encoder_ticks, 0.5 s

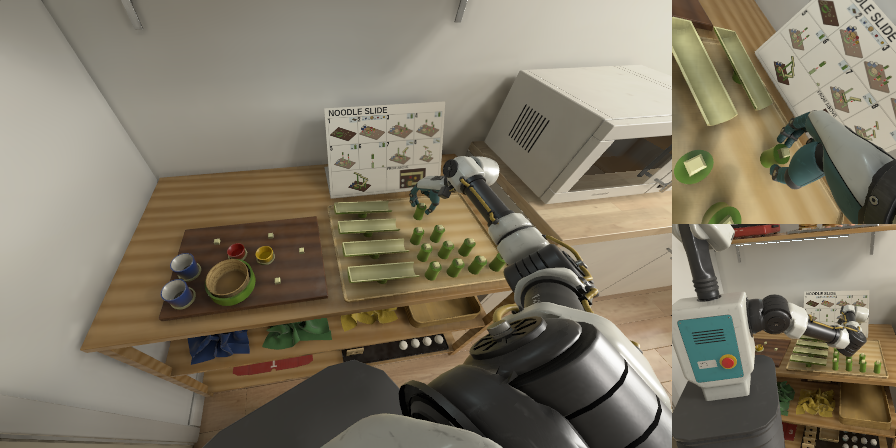R joints 16 56 72 71 -60 -29, 467 -585 856, 0 0 -100, 98 18 0, 34, tips 15 21 125, 24 71 125, 6 71 126, -10 40 66, -21 38 59. Torso joints 352. Base. Head -29 47. Camera 77 -45 1450, 57 -32 -75, -48 -88 1
2226,2687,2870,2854,1365,1717,34,15,21,125,24,71,125,6,71,126,-10,40,66,-21,38,59,352,0,0,2048,1722,2582

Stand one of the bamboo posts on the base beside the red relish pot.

2227,2680,2862,2850,1370,1709,12,15,25,124,24,63,125,6,66,126,-10,40,66,-21,38,59,352,0,0,2048,1723,2582
